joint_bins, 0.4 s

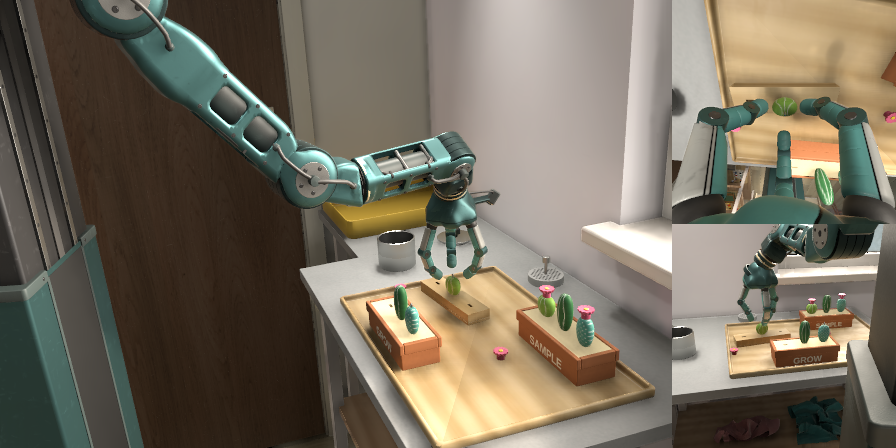R joints -27 32 60 35 -72 117, 509 286 82, 0 0 -100, -9 -100 0, 44, tips 0 -30 153, 26 15 152, -26 15 152. Torso joints 752. Base. Camera 374 -842 595, -6 94 -34, 100 3 -9

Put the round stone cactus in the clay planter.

128 131 105 132 145 115 77 128 128 128 128 128 128 128 128 128 128 128 128 128
